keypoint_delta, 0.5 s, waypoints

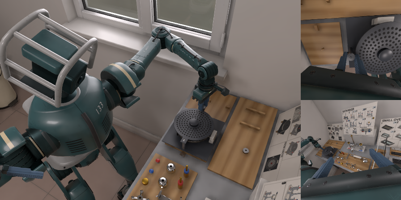R -288 536 206, 88 47 8, 4 10 -99, 110. L 187 872 752, 0 100 0, -72 0 -69, 23. Base. Camera 994, -4 74 68, 100 6 0

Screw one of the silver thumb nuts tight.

R500500500499499500499499500 L499500500493499492508499506
